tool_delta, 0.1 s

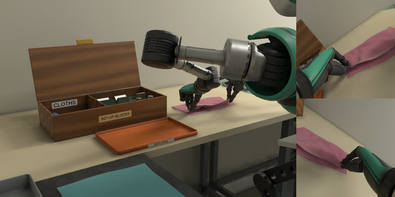R 362 404 1424, -25 95 19, -50 -29 82, 0, tips 15 41 126, 24 49 125, 8 51 126, -10 43 56, -22 42 51. L 171 405 1309, -7 95 30, 50 29 -81, 0, tips 15 -40 125, 24 -50 126, 8 -49 126, -10 -43 56, -22 -42 51. Base. Camera 434, 0 27 96, 100 1 0

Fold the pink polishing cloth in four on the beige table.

R500499501500499500500t502523492i497491496m497490495r500500500l501499500 L500501501500500500500t502481493i497509496m498508495r500500500l501500500
